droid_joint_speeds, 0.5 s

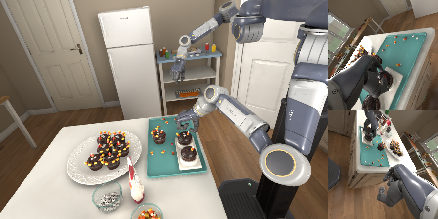R joints 89 100 -114 100 -45 45 110, 390 -349 148, 0 0 -100, 58 82 0, 9, tips 18 30 107, 18 64 108, 6 43 74, -10 41 66, -22 39 60. L joints 42 43 -101 112 15 -71 40, 410 18 67, 7 5 -100, -85 53 -4, 9, tips 17 -30 107, 18 -64 108, 6 -43 74, -10 -40 66, -22 -39 59. Torso joints 719. Base. Camera 495 651 575, 1 -86 -52, -99 5 -10

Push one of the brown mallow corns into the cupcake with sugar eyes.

[0.00, 0.00, 0.00, -0.01, 0.00, 0.00, 0.00, 0.91, 0.000, 0.000, 0.000, 0.000, 0.000, 0.000, 0.000, 0.000, 0.000, 0.000, 0.000, 0.000, 0.000, 0.000, 0.000, -0.42, 0.11, 0.33, -0.11, 0.27, -0.12, -0.09, 0.65, -0.004, 0.036, 0.016, -0.006, -0.042, 0.021, 0.000, 0.000, 0.000, 0.000, 0.000, 0.000, 0.000, 0.000, 0.000, 0.000, 0.000, 0.000, 0.000]
